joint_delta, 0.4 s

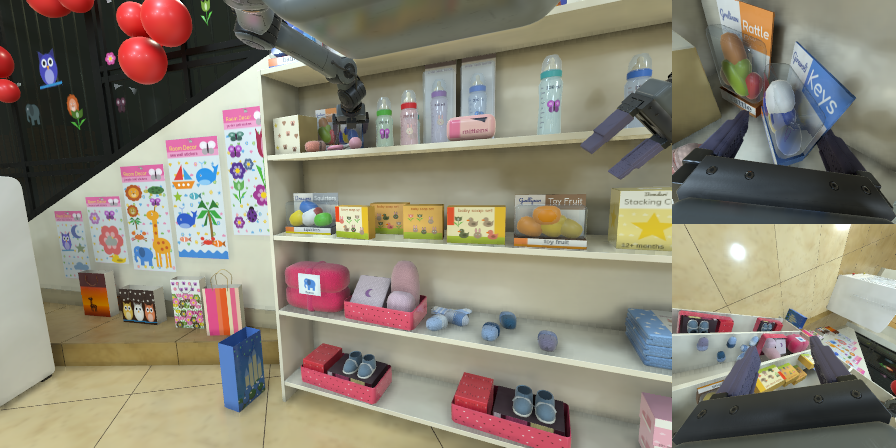R joints 12 71 -18 123 -68 16 96, 359 -231 935, 2 70 -72, -54 61 58, 70. L joints 101 42 -116 68 -33 -37 -46, 797 451 1079, 80 42 -42, 46 -89 0, 94. Torso joints 560. Base. Camera -401 -98 937, 88 46 -15, 46 -89 -5

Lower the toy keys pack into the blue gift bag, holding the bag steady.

R501499500500500500500500 L500504499493507507492500 B500500500
